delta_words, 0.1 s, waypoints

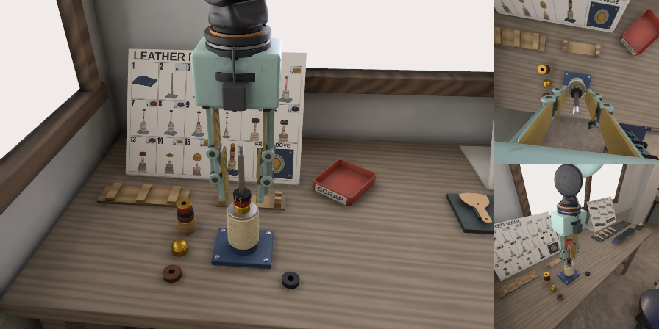R -15 409 545, 0 100 0, 99 0 -10, 50. Camera 562, -1 56 83, 100 2 0

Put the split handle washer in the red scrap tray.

R right 0 tipaway 0 close 40
